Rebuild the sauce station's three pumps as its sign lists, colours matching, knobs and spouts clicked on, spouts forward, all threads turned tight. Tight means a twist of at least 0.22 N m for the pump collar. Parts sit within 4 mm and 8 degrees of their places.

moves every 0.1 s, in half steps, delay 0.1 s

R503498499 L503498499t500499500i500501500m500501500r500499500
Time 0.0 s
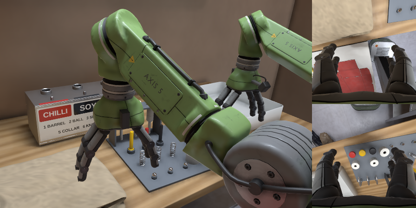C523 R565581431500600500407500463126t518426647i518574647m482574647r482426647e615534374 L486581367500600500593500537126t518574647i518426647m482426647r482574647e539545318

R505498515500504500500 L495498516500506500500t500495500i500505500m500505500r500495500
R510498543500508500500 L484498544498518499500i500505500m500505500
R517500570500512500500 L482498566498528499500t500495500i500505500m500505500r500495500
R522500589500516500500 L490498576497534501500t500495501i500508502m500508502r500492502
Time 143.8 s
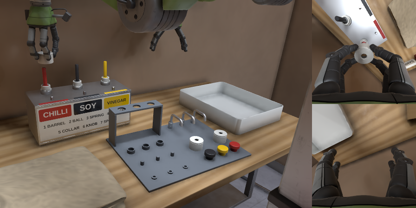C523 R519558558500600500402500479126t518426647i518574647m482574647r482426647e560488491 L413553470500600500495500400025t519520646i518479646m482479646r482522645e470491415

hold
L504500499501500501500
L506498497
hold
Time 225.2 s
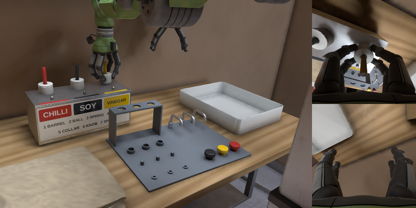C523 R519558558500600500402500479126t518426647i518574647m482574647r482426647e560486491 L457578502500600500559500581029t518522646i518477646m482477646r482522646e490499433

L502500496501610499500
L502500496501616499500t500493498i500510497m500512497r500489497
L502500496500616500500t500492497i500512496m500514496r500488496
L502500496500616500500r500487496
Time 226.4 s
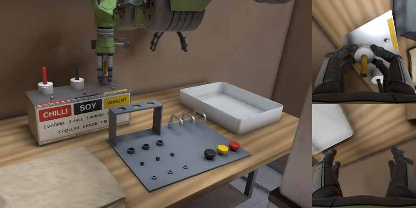C523 R519558557500600500402500479126t518426647i518574647m482574647r482426647e560485492 L457578502500600500503500400028t519522646i518478646m482478646r482522646e490509431

L502500496500616500500
L502500496500616500500
L502500496500616500500
L502498496500616500500
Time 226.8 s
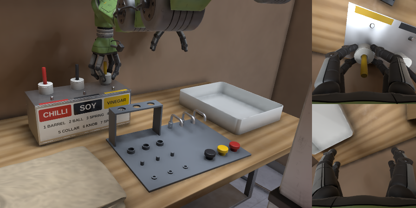C523 R519558557500600500402500479126t518426647i518574647m482574647r482426647e560485492 L457578502500600500428500431028t519522646i518478646m482478646r482522646e491512431

L502500496500616500500
L503500497500618500500
L503498497500616500500
L502500496500616500500
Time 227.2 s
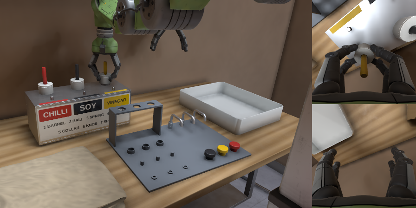C523 R519558557500600500402500479126t518426647i518574647m482574647r482426647e560485492 L457578502500600500400500508028t519522646i518478646m482478646r482522646e491514431

L502500496500616500500
L503500497500616500500
L503498497500616500500
L503498497501610499500t500494498i500509497m500510497r500490497
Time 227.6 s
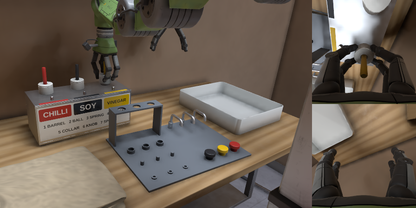C523 R519558557500600500402500479126t518426647i518574647m482574647r482426647e560485492 L457578502500600500438500579028t519522646i518478646m482478646r482522646e490515431

L502500496501574499500t500498499i500503499m500503499r500497499
L502498496500534500500t500501500i500499500m500499500r500501500
Lt500502500i500499500m500499500r500501500
Lt500502500i500498500m500498500r500502500
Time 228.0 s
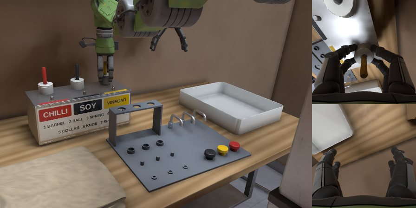C523 R519558557500600500402500479126t518426647i518574647m482574647r482426647e560485492 L457578502500600500479500598030t519523646i518476646m482476646r482524646e490516431

Lt500502500i500498500m500498500r500502500
Lt500504500i500496500m500496500r500504500
L502498496
Lm500497500
L502498496501480501500t500502500m500498500r500502500
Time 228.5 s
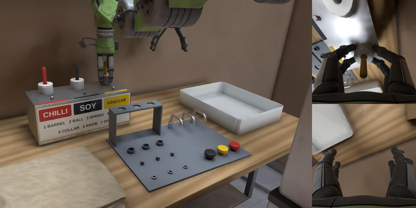C523 R519558558500600500402500479126t518426647i518574647m482574647r482426647e560485492 L457579502500600500478500598038t519527646i518473646m482473646r482527646e490516431

L502498496501436501500i500499500
L502498496500400500500
L502498496500386500500
L502496496500384500500
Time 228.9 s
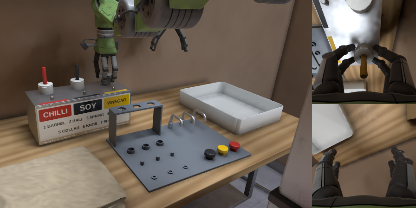C523 R519558558500600500402500479126t518426647i518574647m482574647r482426647e560485492 L457579502500600500442500582041t519529646i518472646m482471646r482529646e491515431

L503498494500384500500
L503498494500384500500
L502498496500384500500
L502496496500384500500
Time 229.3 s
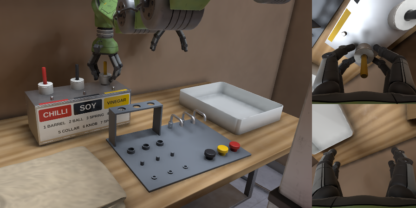C523 R519558558500600500402500479126t518426647i518574647m482574647r482426647e560485492 L457579502500600500403500522042t519529646i518471646m482471646r482529646e491513431

L502496496500384500500e497488503
L502500496501384499500
L502498496500384500500
L500496494500384500500
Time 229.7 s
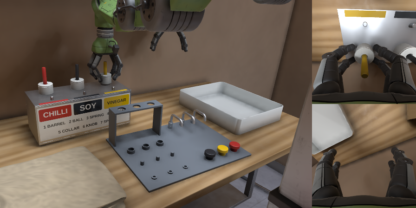C523 R519558557500600500402500479126t518426647i518574647m482574647r482426647e560486492 L457579502500600500424500435042t519529646i518471646m482471646r482529646e490511431

L502496496500384500500
L500498494500384500500
L502498496500384500500
L503498494500384500500
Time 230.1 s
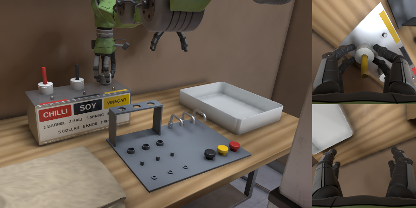C523 R519558558500600500402500479126t518426647i518574647m482574647r482426647e560486492 L457578502500600500498500400042t519529646i518471646m482471646r482529646e490507432

L502498496501384501500
L502498496501384501500
L502498496500386500500
L502496496500384500500
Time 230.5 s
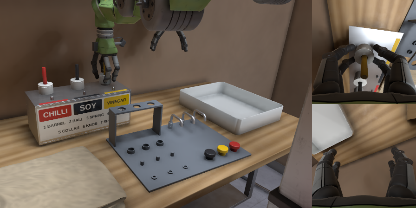C523 R519558558500600500402500479126t518426647i518574647m482574647r482426647e560486492 L457579502500600500565500424042t519529646i518471646m482471646r482529646e490502432

L502498493500384500500
L503498494500384500500
L502498496500386500500
L502498496500386500500t499496500i500504500m500505500r500496500
